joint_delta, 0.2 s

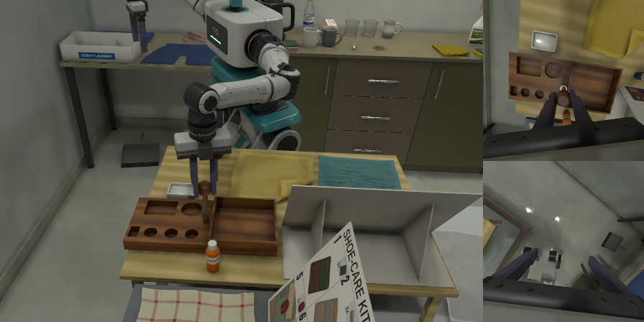R joints 131 46 -105 107 -59 97 -120, 390 -204 257, 0 0 -100, 0 -100 0, 128. L joints 103 72 -93 54 -92 100 -119, 439 638 144, 0 0 -100, -98 19 0, 33. Torso joints 258. Base. Camera 718 1435 809, -36 -75 -56, -91 42 2

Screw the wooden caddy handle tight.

L496504507509495499318497 B500500500
